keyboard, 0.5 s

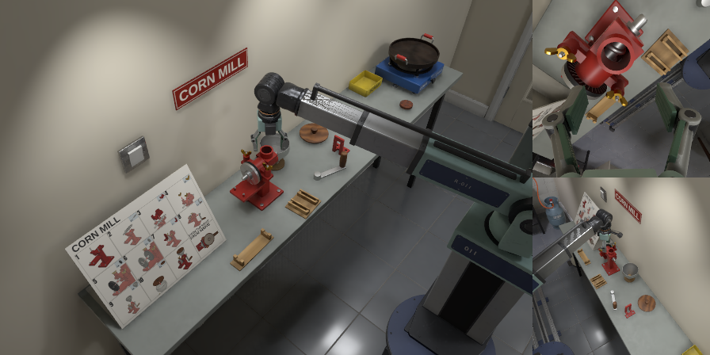R 6 1018 1074, -1 100 0, 100 1 9, 75. Base. Camera 1275, 0 74 68, 100 0 0

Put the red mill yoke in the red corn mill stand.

> d82 f26 w71 q39 x4
